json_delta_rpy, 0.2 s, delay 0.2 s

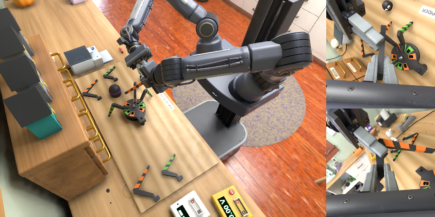R 514 -48 211, 18 96 -20, 78 -26 -57, 12. L 537 -12 223, 12 -67 -74, -23 70 -67, 10. Base. Camera 769 497 821, -31 -49 -82, -85 53 0

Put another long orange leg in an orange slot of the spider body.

{"right": {"position": {"x": 0.4, "y": 0.2, "z": 0.0}, "rotation": {"roll": 0.2, "pitch": -0.2, "yaw": 0.1}, "grip": 0.32}, "left": {"grip": 0.00}}
